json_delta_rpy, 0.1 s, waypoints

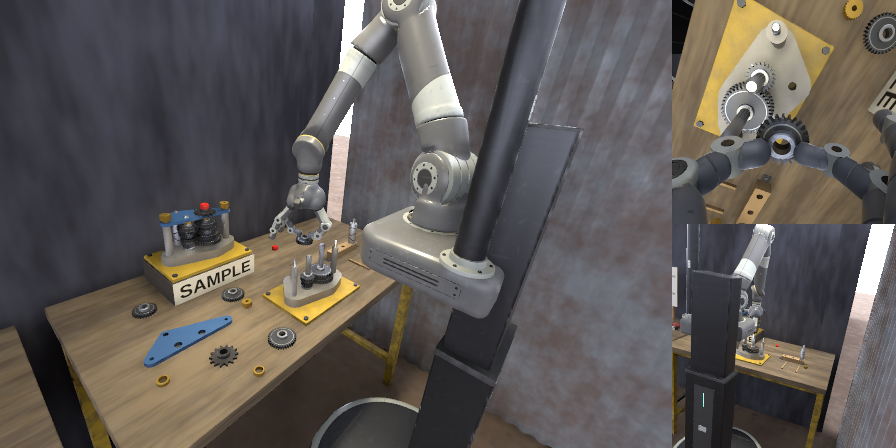R 443 31 187, 1 0 -100, 91 41 1, 20, tips 0 -24 158, 30 95 176, 0 19 160, -30 95 176. Base. Camera -159 665 589, 56 -74 -37, -77 -63 9

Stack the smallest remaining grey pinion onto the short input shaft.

{"arm": {"position": {"x": -37.7, "y": 23.0, "z": 6.9}, "rotation": {"roll": 0.0, "pitch": 0.5, "yaw": -6.5}, "grip": 0.03, "thumb": {"thumb_x": 0.0, "thumb_y": 12.0, "thumb_z": -7.3}, "index": {"index_x": 0.0, "index_y": 0.9, "index_z": -0.7}, "middle": {"middle_x": 0.0, "middle_y": -18.3, "middle_z": -10.4}, "ring": {"ring_x": 0.0, "ring_y": -0.4, "ring_z": 0.2}}}
